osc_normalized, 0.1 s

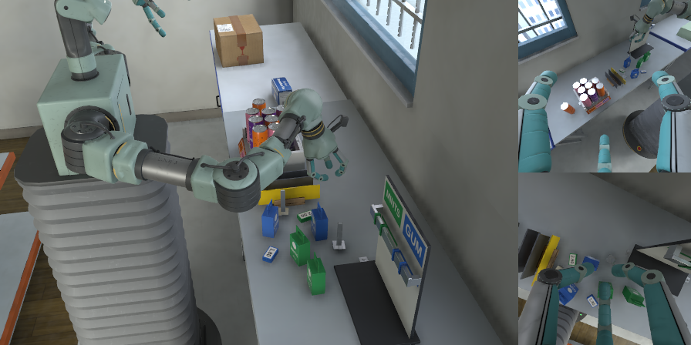R 629 -137 257, 35 12 -93, -5 -99 -15, 28, tips 0 -26 146, 17 10 145, -17 10 145. L 229 378 549, 70 -42 -58, -26 -90 34, 142, tips 0 82 147, 71 -41 147, -71 -41 147. Base. Camera 347 -1238 1047, 7 82 -57, 99 -11 -4

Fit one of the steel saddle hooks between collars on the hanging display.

[0.032, -0.044, -0.143, -0.054, 0.032, -0.014, 0.83, 0.000, -0.105, 0.052, 0.133, 0.074, 0.080, -0.133, 0.074, 0.080, 0.000, 0.000, 0.000, 0.000, 0.000, 0.000, -1.00, 0.000, 0.000, 0.000, 0.000, 0.000, 0.000, 0.000, 0.000, 0.000, 0.000, 0.000, 0.000]
